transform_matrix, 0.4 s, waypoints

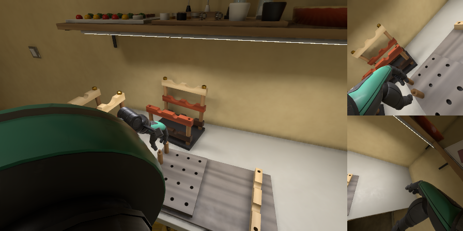R 464 -92 423, 0 0 -100, 100 0 0, 96, tips 15 -12 123, 21 106 124, 4 106 125, -13 107 122, -28 104 102. L 293 533 139, 3 3 -100, -94 -34 -4, 32, tips 15 -23 124, 24 -70 126, 6 -70 125, -10 -40 66, -21 -39 59. Base. Head 56 33. Camera 57 73 616, 47 69 -55, 82 -57 -1
right matrix: 0.000 1.000 -0.001 0.464 1.000 0.000 0.002 -0.092 0.002 -0.001 -1.000 0.423; gripper: 0.096; thumb: 0.015 -0.012 0.123; index: 0.021 0.106 0.124; middle: 0.004 0.106 0.125; ring: -0.013 0.107 0.122; little: -0.028 0.104 0.102
left matrix: 0.337 -0.941 0.032 0.293 -0.941 -0.336 0.025 0.533 -0.013 -0.039 -0.999 0.139; gripper: 0.032; thumb: 0.015 -0.023 0.124; index: 0.024 -0.070 0.126; middle: 0.006 -0.070 0.125; ring: -0.010 -0.040 0.066; little: -0.021 -0.039 0.059
base: 0.000 0.000 0.000
head: 0.969 0.570

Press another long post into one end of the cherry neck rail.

left matrix: 0.334 -0.942 0.027 0.292 -0.943 -0.333 0.024 0.532 -0.014 -0.033 -0.999 0.135; gripper: 0.030; thumb: 0.015 -0.025 0.124; index: 0.024 -0.068 0.126; middle: 0.006 -0.069 0.125; ring: -0.010 -0.040 0.065
